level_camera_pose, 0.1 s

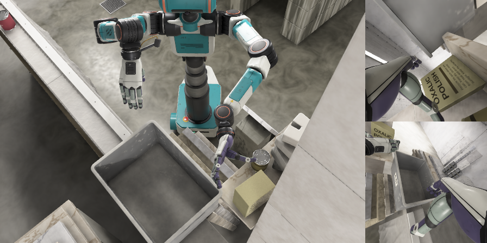R -222 993 670, 0 100 0, -7 0 -100, 93, tips 15 -10 122, 21 103 119, 4 105 123, -13 105 119, -28 101 98. L 104 1103 396, 62 0 -79, 79 0 62, 93, tips 15 29 110, 21 -123 106, 4 -124 110, -13 -125 106, -30 -119 84. Camera 2361, -7 87 48, 100 8 0
R444748418500600500493500400093t500500500i500500500m500500500r500500500l500500500 L526776349562500421579500562093t500500500i500500500m500500500r500500500l500500500

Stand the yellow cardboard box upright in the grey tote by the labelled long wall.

R445748418 L527776348561500421579500561093r500499500
